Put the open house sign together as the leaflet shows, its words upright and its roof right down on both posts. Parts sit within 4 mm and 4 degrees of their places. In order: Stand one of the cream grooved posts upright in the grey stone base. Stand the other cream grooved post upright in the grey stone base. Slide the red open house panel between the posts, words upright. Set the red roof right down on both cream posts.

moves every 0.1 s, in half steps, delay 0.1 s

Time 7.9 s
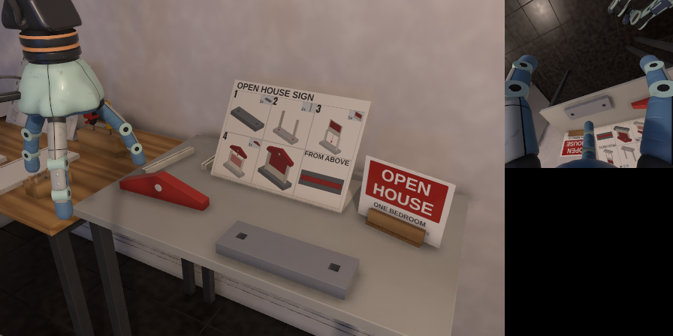C528 R441562363500600499485501599142t500418647i571541647m429541647e362475392

hold
B502499503
B506498510
B511496521
B517493532
B522491541
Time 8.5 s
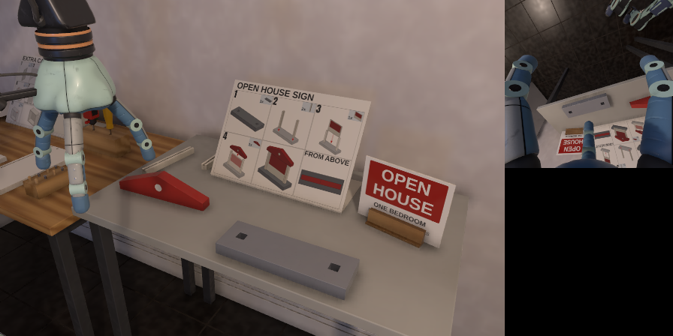C528 R447562368501600499480501598142t500418647i571541647m429541647e367475392

B528490550
B532489558
B535487564
B539486571
B541486575
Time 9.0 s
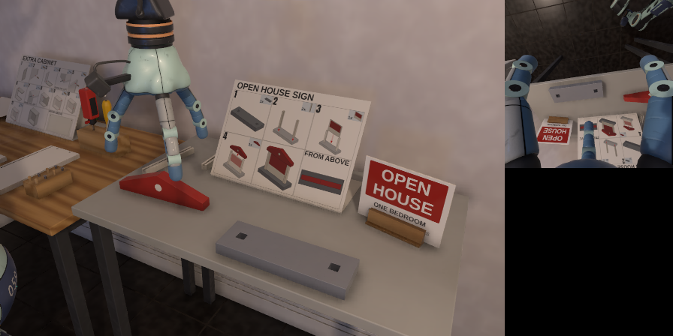C528 R469562389501600499458501591142t500418647i571541647m429541647e386475395

B543486577
B543486577
B542486578
B542485579
B541486574
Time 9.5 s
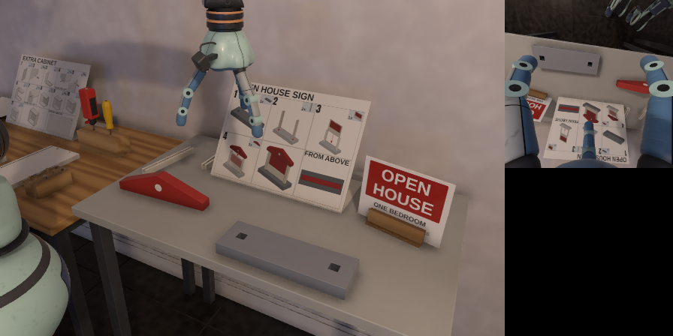C528 R490562424501600500433501575142t500418647i571541647m429541647e409475405

B539486571
B536488565
B531489557
B527490550
B522491541
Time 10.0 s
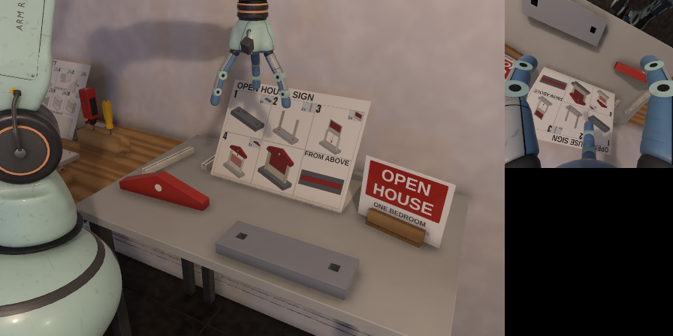C528 R499562456501600500418501557142t500418647i571541647m429541647e424475418

B517493532
B511496521
B506498510
hold
hold
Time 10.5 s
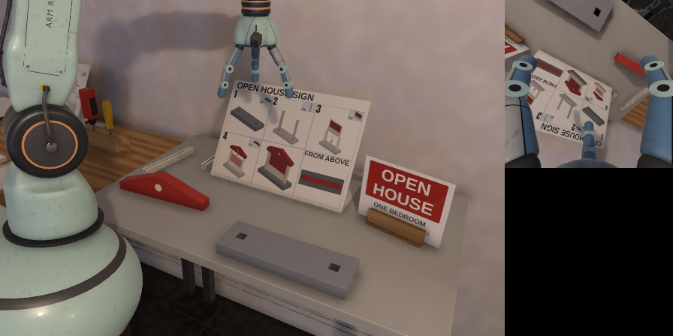C528 R500562466501600500414501551142t500418647i571541647m429541647e428475423

hold
hold
hold
R491508507502502500500t500507500i494497500m506497500
R477518514504504498500t500512500i490494500m510494500
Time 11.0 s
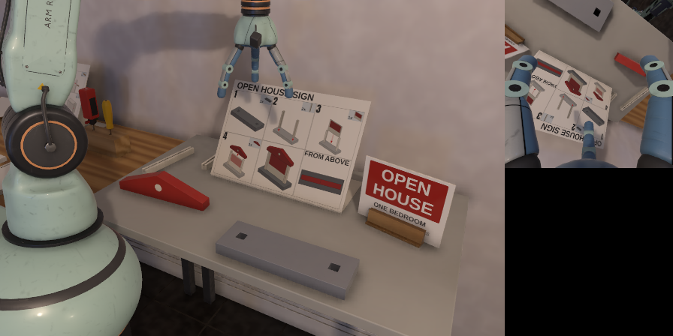C528 R499563466501600501414500552142t500420647i570540647m430540647e428475422

R456530526506508495500t500511500i490494500m510494500
R438542538510514495500t500509499i491495499m509495499
R422552548511516493500t500506500i491495500m509495500
R413560553513518493500t500505500i490495500m510495500
R409562557516518494500t500506500i490494500m510494500
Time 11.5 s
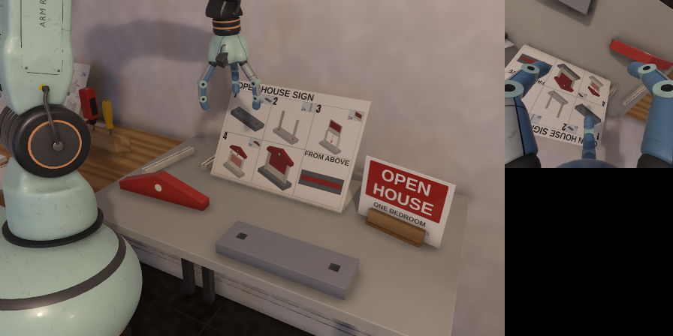C528 R482575477508599508421501562111t500434647i554531647m446531647e421474420

R407560558518518494500t500507500i490494500m510494500
R409560557518518494500t500508500i490494500m510494500
R411558555516518494500t500508500i490494500m510494500
R415556553516516496500t500508500i490494500m510494500
R425552550516514496500t500508500i490494500m510494500
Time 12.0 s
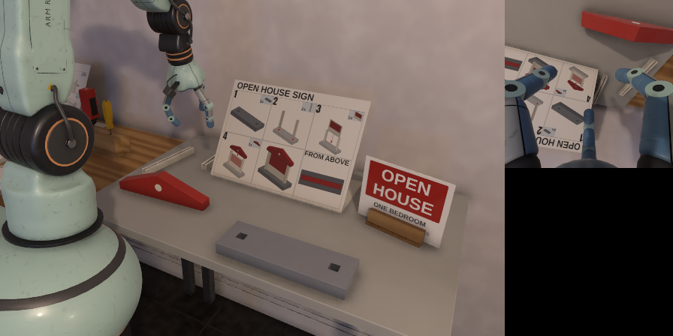C528 R458591494516597521433495574080t500446647i539523647m461523647e420474422

R434546543514514497500t500508500i489494500m511494500
R440542538512512499500t500511500i489494500m511494500
R447538533510510499500t500512500i495497500m505497500
R453534531510508499500t500512500i496497500m504497500
R458532526510508499500t500512500
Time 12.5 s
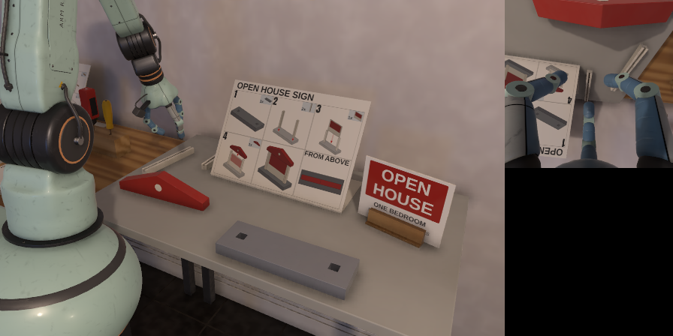C528 R443602504521594528441489580052t500462647i528516647m472516647e420476432

R460532524508508499500t500505498i490494497m510494497
R462532524508508499500t500504500i499500500m501500500
R462532524510508499500t500507498i491495497m509495497
R460532524510508499500t500515496i485492493m515492493
R460534526510508499500t500501501i503502501m497502501
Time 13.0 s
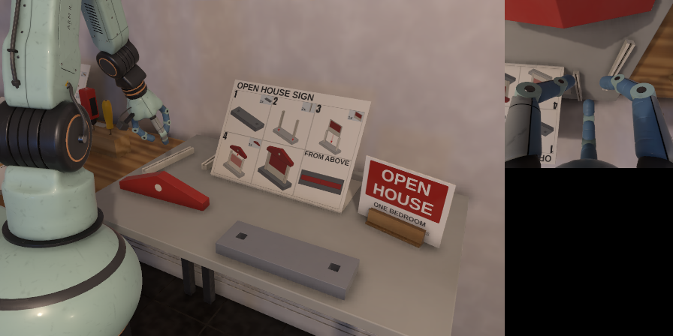C528 R432611511525591534446484583028t500475645i518510644m482510644e417481444

R461540528510508501500t500496502
R459544528510508501500
R462544524510508499500
R468542521510508499500
R477532514508506501500
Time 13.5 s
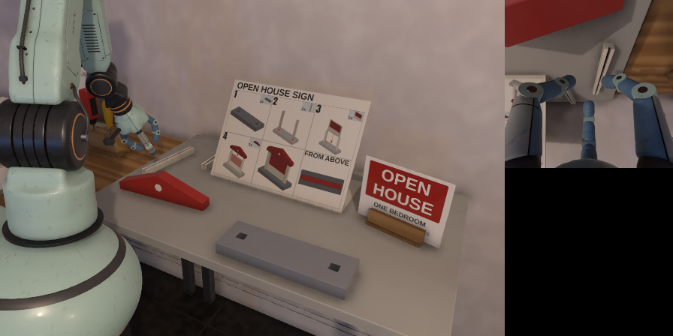C528 R422623518528588539453477585042t500471647i525515647m475515647e412489459

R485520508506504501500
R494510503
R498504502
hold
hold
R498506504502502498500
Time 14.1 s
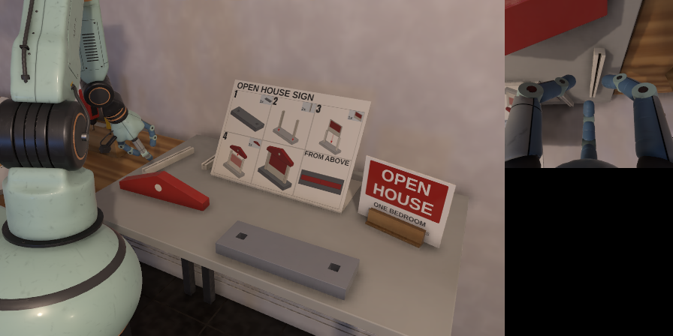C528 R420626520528587541454475585042t500471647i525515647m475515647e410491462

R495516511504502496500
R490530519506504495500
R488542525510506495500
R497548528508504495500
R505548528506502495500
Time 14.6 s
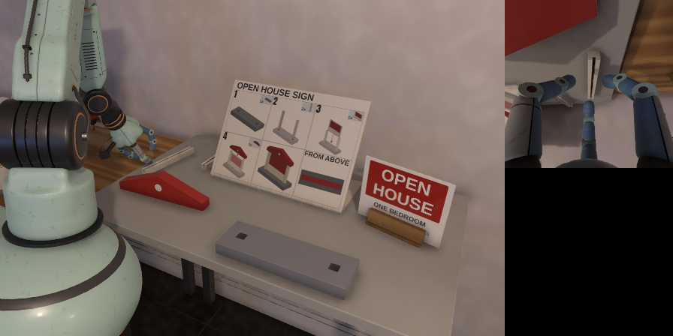C528 R418633524533583544456472585043t500471647i525515647m475515647e407500472

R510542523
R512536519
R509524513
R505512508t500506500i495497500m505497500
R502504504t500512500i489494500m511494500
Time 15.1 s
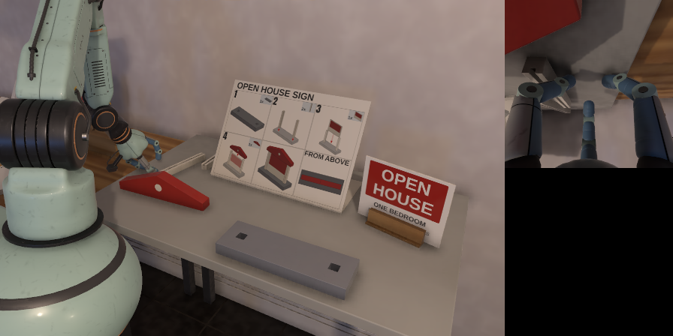C528 R421643530535582545456471585042t500471646i525515647m475515647e407508479

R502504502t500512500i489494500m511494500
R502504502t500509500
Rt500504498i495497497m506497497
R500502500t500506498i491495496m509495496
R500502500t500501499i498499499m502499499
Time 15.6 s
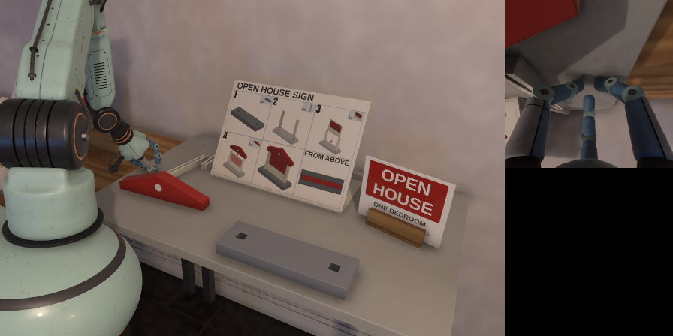C528 R421643530535582545456471585015t500485646i513508646m487508646e407509479

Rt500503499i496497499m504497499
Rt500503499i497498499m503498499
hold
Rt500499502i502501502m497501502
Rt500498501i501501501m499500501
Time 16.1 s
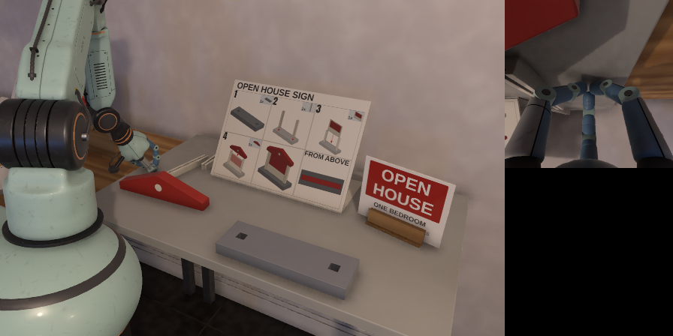C528 R421644530535582545456471585007t500487646i509505645m491505645e407509480

Rt500497502i502501502m498501502
Rt500499501i502501502m498501502
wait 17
R500498500t500499500i501500500m499501500
R504488498498500502500t500487500i511506500m489507500
R509474493496502504500t500484500i514508500m486508500
R520456482491504507500
R533444471487506509500m493504500
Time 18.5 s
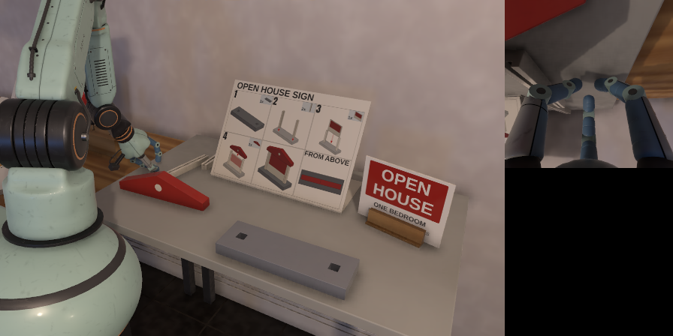C528 R423640529534584543458472586033t500475647i521512647m479512647e410503475

R543444464487506511500
R543450464487504509500t500499500
R531466473489504507500
R518482482
R509494493
